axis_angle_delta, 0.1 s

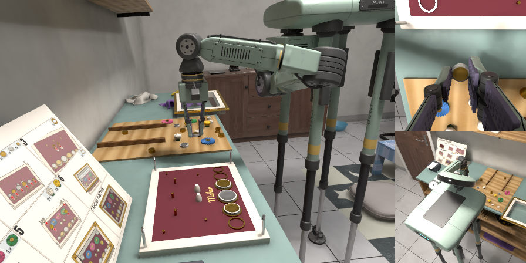R 569 266 114, 0 -1 -100, 100 -1 0, 21. Base. Camera 618 1007 383, -7 -93 -35, -99 9 -5

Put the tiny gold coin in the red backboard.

position: -2.8 4.7 -0.3; rotation: 0.54 0.83 0.17 0.3; gripper: 1.5
base: 0.0 0.0 0.0
